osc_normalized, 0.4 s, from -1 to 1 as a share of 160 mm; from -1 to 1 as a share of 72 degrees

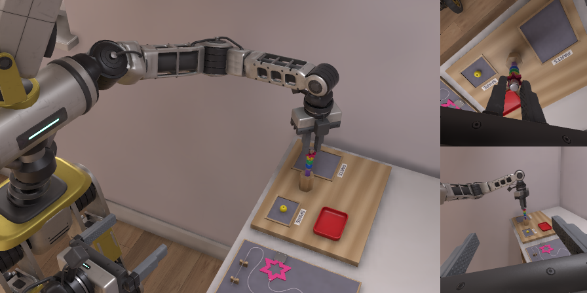R 398 -57 358, 0 100 -8, 100 1 5, 110. L 444 513 172, 0 0 -100, 61 80 0, 21. Base. Camera 872 -443 1118, -44 59 -68, 80 60 0

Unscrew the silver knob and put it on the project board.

[0.000, 0.000, 0.000, 0.000, 0.000, 0.000, -1.00, 0.000, 0.000, 0.000, -0.001, 0.001, -0.710, 0.62, 0.000, 0.000, 0.000]
